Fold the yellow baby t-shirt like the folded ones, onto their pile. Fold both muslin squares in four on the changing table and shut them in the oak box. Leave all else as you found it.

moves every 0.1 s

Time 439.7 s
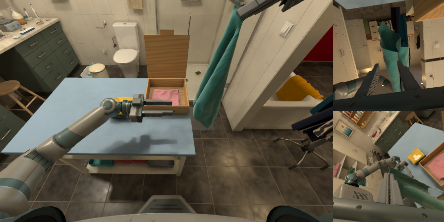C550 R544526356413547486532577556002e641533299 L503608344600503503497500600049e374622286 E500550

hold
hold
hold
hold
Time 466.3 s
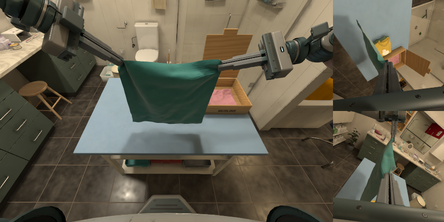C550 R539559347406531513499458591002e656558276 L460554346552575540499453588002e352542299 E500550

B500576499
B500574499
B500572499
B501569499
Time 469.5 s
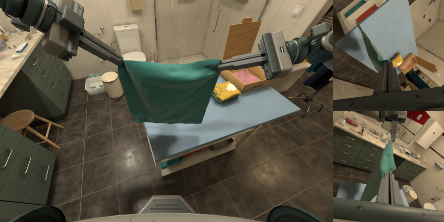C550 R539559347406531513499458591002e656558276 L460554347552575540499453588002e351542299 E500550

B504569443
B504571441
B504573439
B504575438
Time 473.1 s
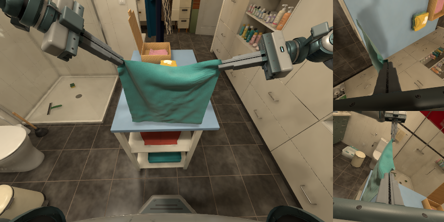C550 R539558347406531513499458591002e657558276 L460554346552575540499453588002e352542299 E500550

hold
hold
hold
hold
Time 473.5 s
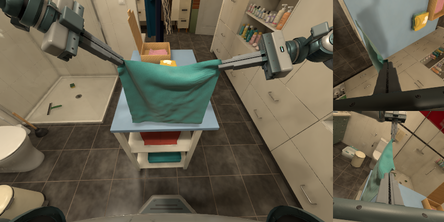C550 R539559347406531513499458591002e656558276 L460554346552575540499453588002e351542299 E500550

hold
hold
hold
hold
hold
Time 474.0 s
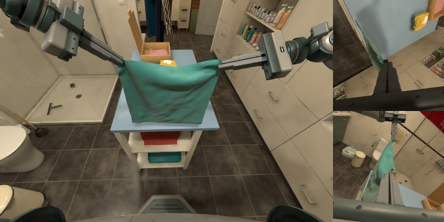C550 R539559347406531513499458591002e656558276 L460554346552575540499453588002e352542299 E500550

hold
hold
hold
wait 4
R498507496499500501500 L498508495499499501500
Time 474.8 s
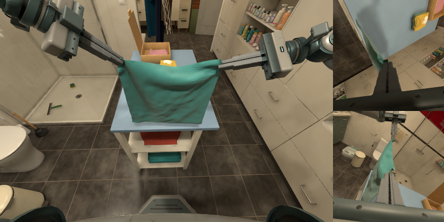C550 R539559347406531513499458591002e656558276 L460554346552575540499453588002e352542299 E500550

R497515494498499501500 L496518492498498502500
R497522492497498502500 L494526490497497503500
R497523492497498502500 L493527490496497503500
R497523493497498502500 L494527490496497503500
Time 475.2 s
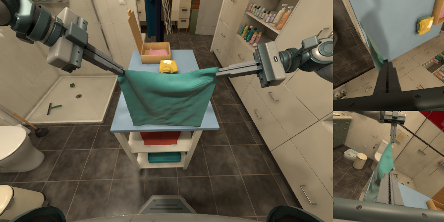C550 R538565345405530511498461592002e656561275 L458561344549578539498456590002e350544298 E500550

R496523493 L494526491496497503500
R497523494498499501500 L495526492497498503500
R497523496 L496525494497499503500
R498523497498500500500 L496524496498499503500
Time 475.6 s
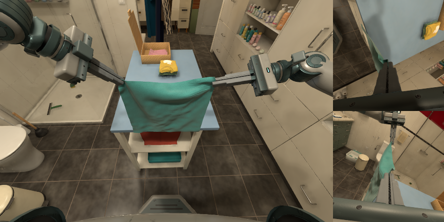C550 R537574344405529508497463593002e656564274 L457571342545581537497460591002e350547297 E500550

R498523498 L497523497
R498522499 L497523498499499502500
R498523499499500500500 L497523498499499502500
R498522499499500500500 L497523498499499503500
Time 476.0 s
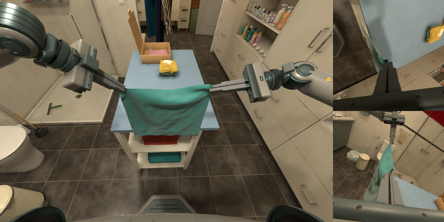C550 R537582344405529508497464593002e656567273 L456580341543583537497461592002e349550297 E500550

R498523499 L497523499499499503500
R498521501499500500500 L498521500
R498520503e496506507 L498520503498499502500
R498516508498500499500 L498515508
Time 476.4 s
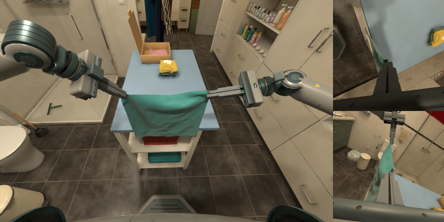C550 R536589345404529507497465594002e655570274 L455587342540584536497462593002e349554297 E500550

R498512513 L498513513498499502500e504503506
R499508519 L498509518499499502500
R499506521499500500500 L499506522499499502500
R499506523499501500500 L499505523499499502500
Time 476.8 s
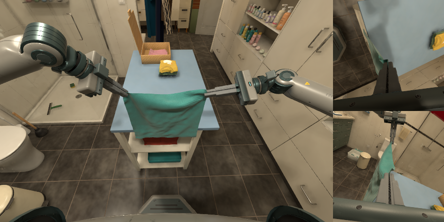C550 R536592350405530507496467594002e653571279 L455590347538586535497464593002e351555299 E500550

R499505523498501500500 L499505524499499502500
R499505523 L499505523499499502500
R499506523 L499506523499499502500
R499507522499500500500 L498506522499499502500
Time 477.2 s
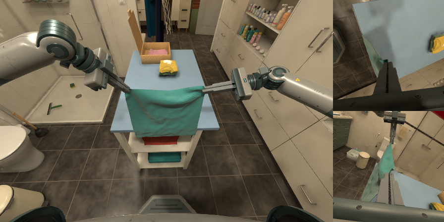C550 R535595359405530507497469595002e650574284 L454592357535587533496466594002e354556303 E500550

R499508522 L499507522499500502500
R499508521499500500500 L499508522499500502500
R499509520499501500500 L499509521499500502500
R499509520 L499509521499499502500
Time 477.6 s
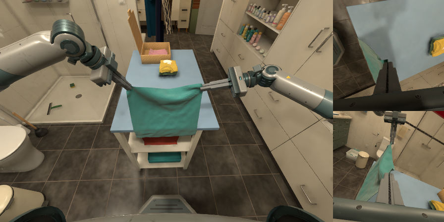C550 R535598366405529506497470595002e646577290 L454596364533589532497467594002e357557306 E500550

R499509520499501500500 L499509520
R499509520499500500500 L499509520499499502500
R498509520498500499500 L499510521
R499510520 L499510521499499502500
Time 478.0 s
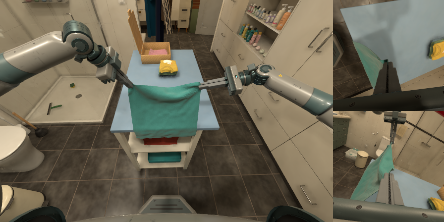C550 R535601374405530505497472596002e642579295 L454599372531590531497468595002e360558310 E500550

R499510520 L499510521
R499511519e485506517 L499511521
R499512519e484506518 L498512521500499501500
R499513519e484506517 L499513521500499502500
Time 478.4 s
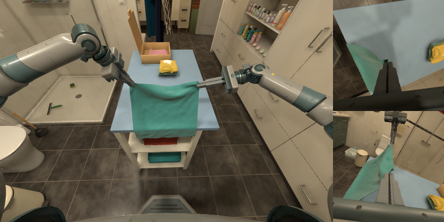C550 R535606381405530505496472596002e637581300 L453603379530591530497469595002e364560312 E500550

R499514520e483508517 L499514520
R499515520e482508517 L499515520
R499515520 L499515521501500501500
R499515520 L499515521501500502500
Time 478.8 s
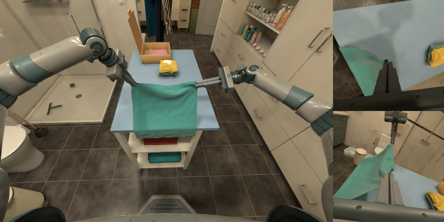C550 R534611388405530505497472596002e632584305 L453609387528591530497469595002e367562315 E500550

R499514520 L499515521
R499514520 L499514521500499502500
R499514520 L499514521
R499515520 L499515520
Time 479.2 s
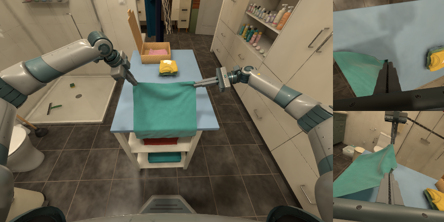C550 R534616395405530505497472596002e626587310 L453614394526592530497469595002e371565318 E500550

R499514519 L499514519500500501500
R499509513 L499510513
R499504506
hold
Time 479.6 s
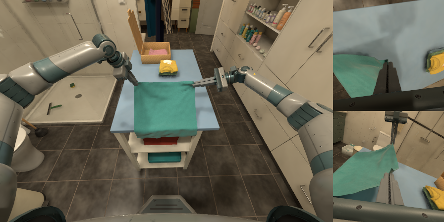C550 R534620399405530505497472596002e620588313 L453618399525592530497470595002e374566320 E500550

hold
hold
hold
hold
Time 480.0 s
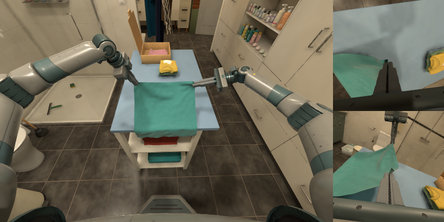C550 R534620400405530506497472596002e620588313 L453618399525592530497469595002e374566320 E500550

R500499500 L500499500
R501499500
hold
L501499499
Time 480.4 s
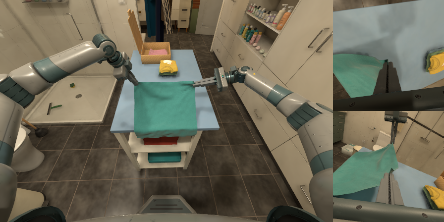C550 R534620400405530506497472596002e620588314 L453618399525592530497469595002e374566320 E500550

hold
hold
hold
hold
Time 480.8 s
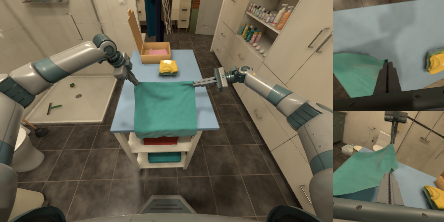C550 R534620400405530506497472596002e620588314 L453618399525592530497469595002e374566320 E500550

hold
hold
hold
hold
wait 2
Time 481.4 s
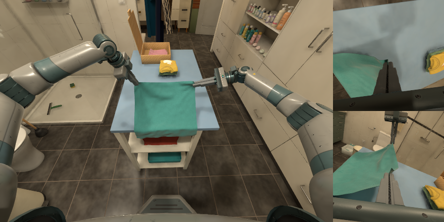C550 R534620400405530506497472596002e620588314 L453618399525592530497469595002e374566320 E500550

R500502503 L499502503
R500505507 L499505508
R499507511 L499508512500499501500
R499508512 L499509513
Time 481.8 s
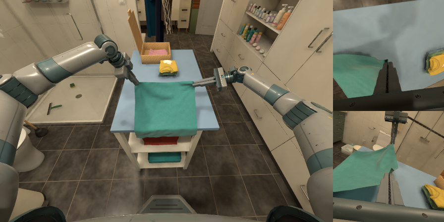C550 R535621402405530506497472596002e617589316 L453619401525592530497469595002e376567321 E500550

R499508512 L499508512e510500507
R499507512 L499508512501500501500
R499507512500500500500 L499507512
R499506511 L500508512
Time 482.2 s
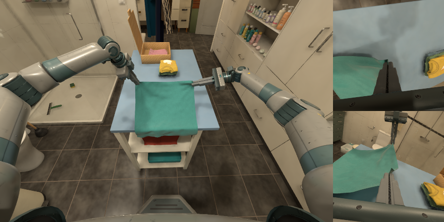C550 R534625407405530505497472596002e612589319 L453623407524592531497469595002e378567323 E500550

R499505507
R499502503 L500503503
hold
hold
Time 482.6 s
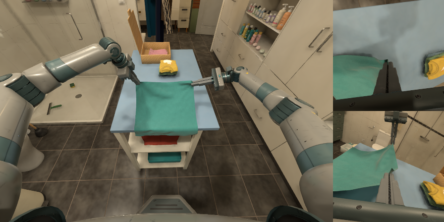C550 R534626409405530505497472596002e608589321 L453624408524592531497469595002e380568323 E500550

hold
hold
hold
hold
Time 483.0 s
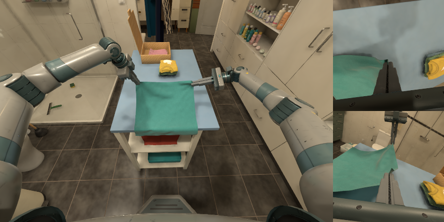C550 R534626409405530505497472596002e608589321 L453624408524592531497469595002e380568323 E500550

R500498498
hold
hold
hold
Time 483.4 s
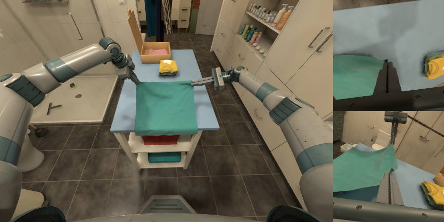C550 R534626409405530505497472596002e608589321 L453624408524592531497469595002e380568323 E500550

hold
hold
hold
hold
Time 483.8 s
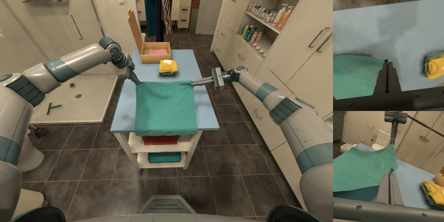C550 R534626409405530505497472596002e608589321 L453624408524592531497469595002e380568323 E500550

hold
hold
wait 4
R499500501501500500500 L500501503
R499502504502501499500 L500502507501500501500
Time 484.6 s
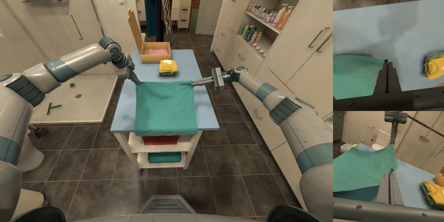C550 R534626409405530505497472596002e608589321 L453624408524592531497469595002e380568323 E500550

R499503506504501499500 L500504510
R499503507504501498500 L499505511502499502500
R500503507504501498500 L499505511502499501500
R499503507504501498500 L499504509503499501500
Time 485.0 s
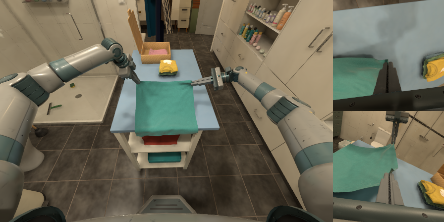C550 R534627411405531508497468595002e606589322 L452626412522592533497467594002e382568325 E500550

L500503506
hold
R500499499 L500500500
hold
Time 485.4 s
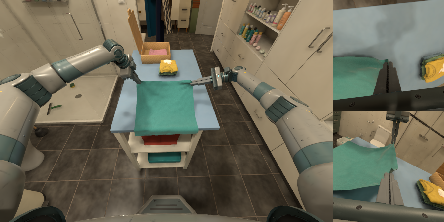C550 R534628413406532509497466594002e605589323 L453627414521591534496466594002e383569325 E500550

hold
hold
hold
hold
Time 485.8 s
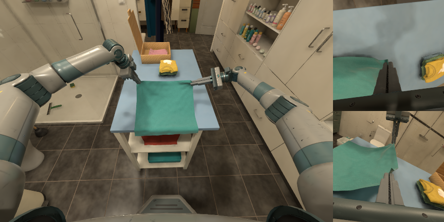C550 R534628413406532509497466594002e605589323 L453627414521591534496466594002e383569325 E500550

hold
hold
hold
hold
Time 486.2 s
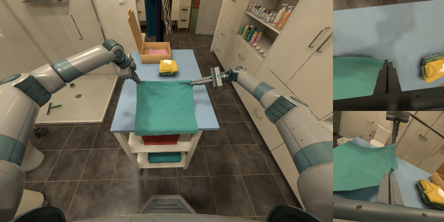C550 R534628413406532509497466594002e605589323 L453627414521591534496466594002e383569325 E500550

R500495491502500499500 L500494490501500500500
R500491484503500498500 L500490481503500500500
R501488477504500498500 L500485473504500500500
R501485474504500498500e530496481 L501484470504501500500
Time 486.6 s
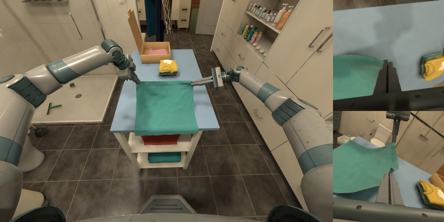C550 R534627410406534510497464593002e612589319 L453625411521591536496464593002e379569322 E500550

R500486473505500498500e529495481 L501485471504501500500
R500487474505500498500e527494482 L500486472504501500500
R500489475505500499500 L500488473504500500500
R501490476504500499500 L500489472504500500500
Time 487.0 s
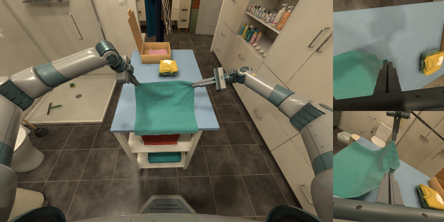C550 R534622401407535512496458591002e623587312 L453620400521588542497458591002e372568318 E500550

R501494475505499498500 L501492472505500500500
R500496475506498497500 L501496472505500500500
R500500475506498497500 L501500473506500501500
R500502475506497497500 L501502473506500501500
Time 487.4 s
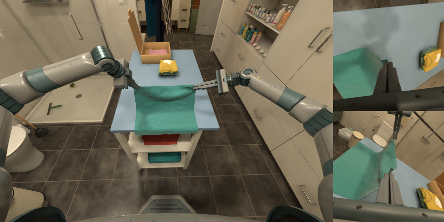C550 R535621393408537513494453588002e630587306 L453618391521586547497453588002e367569314 E500550

R500504475506497497500 L500503474506500501500
R501503475507497497500 L500504474506500501500e489505489
R500504475507497497500 L500505474507500501500e491505490
R501505476507497497500 L501505474507499501500
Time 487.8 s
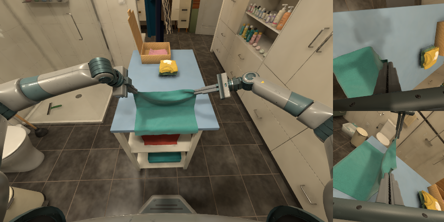C550 R535623385409540513489447584002e635587300 L453620383520582553497446584002e363571310 E500550

R500506477507496497500 L501506474507499501500
R501507478507495497500 L501508475507500500500
R500508478507495497500 L500510476508500501500
R500510478507495497500 L500511477508500501500
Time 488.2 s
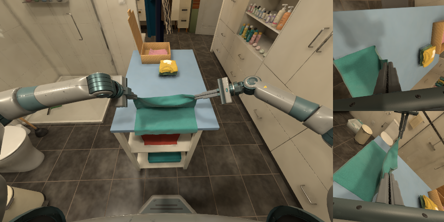C550 R535625378410542512483440579002e638587296 L454623375519577560497439579002e361574307 E500550

R500510478508495496500 L500511477508499501500
R500510479508495496500 L500511477508499501500
R501510479508495496500e507499490 L500512477508499501500
R500511480507495497500e506499491 L500513478508500501500
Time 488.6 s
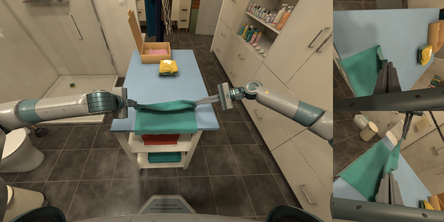C550 R535629371411544511476434572002e641587292 L454627367517572568498432573002e360580303 E500550

R500512480507495497500 L500514479508500501500
R500514480507495496500 L500515480509500501500
R500516481508496496500 L501516481509499500500
R500516482508496496500 L501517481509499500500
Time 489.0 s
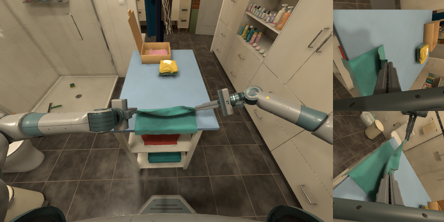C550 R536634365412547511470430564002e643587289 L454632361516565574498425566002e359588299 E500550

R500517483507496496500 L501518481508499500500
R500516483507496496500 L500518481508500501500
R500517483507496496500 L500519482508500501500
R501517483508495496500 L500519483509499501500
